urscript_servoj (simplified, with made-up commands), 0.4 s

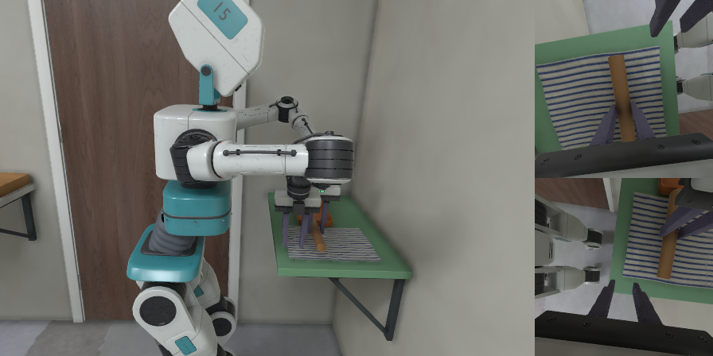R joints 102 35 -110 128 -91 66 5, 328 -84 70, 1 13 -99, 100 -7 0, 40. L joints 106 15 -120 97 103 -64 -20, 437 52 46, 0 0 -100, -100 7 0, 32. Torso joints 338. Base. Camera 130 -967 548, 12 95 -29, 99 -10 6
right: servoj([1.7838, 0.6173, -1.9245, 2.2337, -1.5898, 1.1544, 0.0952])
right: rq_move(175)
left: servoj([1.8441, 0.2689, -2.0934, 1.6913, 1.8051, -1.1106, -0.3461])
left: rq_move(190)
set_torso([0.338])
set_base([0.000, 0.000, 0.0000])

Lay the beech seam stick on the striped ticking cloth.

right: servoj([1.7855, 0.6183, -1.9226, 2.2314, -1.5859, 1.1559, 0.0912])
left: servoj([1.8070, 0.2598, -2.1094, 1.6777, 1.7720, -1.0854, -0.3381])
left: rq_move(210)
set_base([0.000, 0.000, -0.0001])
